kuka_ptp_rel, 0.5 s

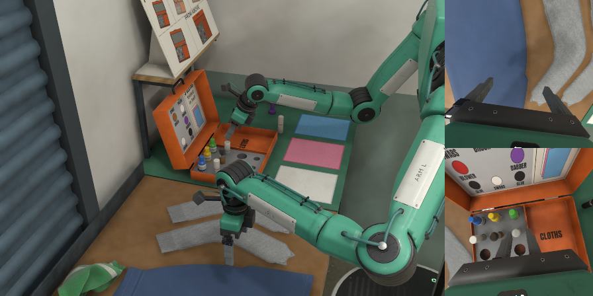R joints 29 -2 -23 81 -1 -83 23, 703 -86 113, 45 0 -90, 0 -100 0, 30. L joints 22 53 -31 99 56 -92 26, 522 419 115, 0 0 -100, 0 -100 0, 110. Torso joints 770. Base. Camera 251 1264 999, 28 -78 -55, -95 -32 -3

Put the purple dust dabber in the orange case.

R: PTP_REL {A1 -0.40, A2 0.60, A3 0.47, A4 1.25, A5 0.17, A6 -0.79, A7 -0.11}
